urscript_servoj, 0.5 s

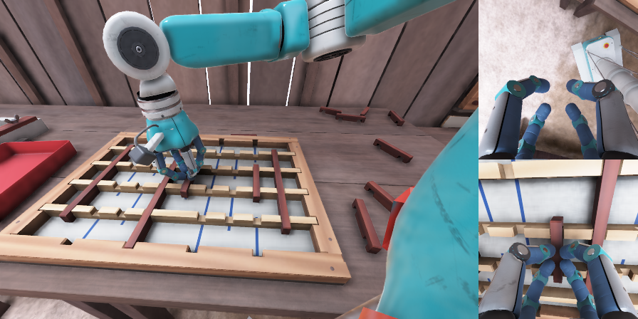R joints 58 39 -67 101 69 -93 73, 404 -164 41, -7 -8 -99, 100 -5 -7, 13, tips 0 -14 122, 12 0 121, 0 12 122, -15 0 123. L joints 81 79 -73 120 -80 85 -7, 389 303 226, -1 0 -100, 41 -91 0, 31, tips 0 22 123, 22 0 123, 0 -22 123, -22 0 123. Torso joints 491. Base. Head -43 38. Camera 139 -59 277, 58 -54 -61, -68 -73 0
servoj([1.0071, 0.6742, -1.1704, 1.7690, 1.2052, -1.6299, 1.2799]) # right
rq_move(229) # right
set_thumb([0.000, -0.014, 0.122]) # right
set_index([0.012, 0.000, 0.121]) # right
set_middle([0.000, 0.012, 0.122]) # right
set_ring([-0.015, 0.000, 0.123]) # right
servoj([1.4070, 1.3757, -1.2688, 2.0984, -1.4029, 1.4874, -0.1301]) # left
rq_move(192) # left
set_thumb([0.000, 0.022, 0.123]) # left
set_index([0.022, 0.000, 0.123]) # left
set_middle([0.000, -0.022, 0.123]) # left
set_ring([-0.022, 0.000, 0.123]) # left
set_torso([0.491])
set_base([0.000, 0.000, 0.0000])
set_head([-0.7522, 0.6582])

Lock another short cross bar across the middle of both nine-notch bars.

servoj([0.9965, 0.6672, -1.1784, 1.7526, 1.1908, -1.6168, 1.2714]) # right
rq_move(255) # right
set_thumb([0.000, 0.008, 0.107]) # right
set_index([-0.017, 0.000, 0.098]) # right
set_middle([0.000, -0.018, 0.097]) # right
set_ring([0.017, 0.000, 0.097]) # right
servoj([1.4079, 1.3728, -1.2689, 2.0949, -1.4024, 1.4889, -0.1307]) # left
set_thumb([0.000, 0.023, 0.123]) # left
set_index([0.023, 0.000, 0.123]) # left
set_base([0.000, 0.000, 0.0001])
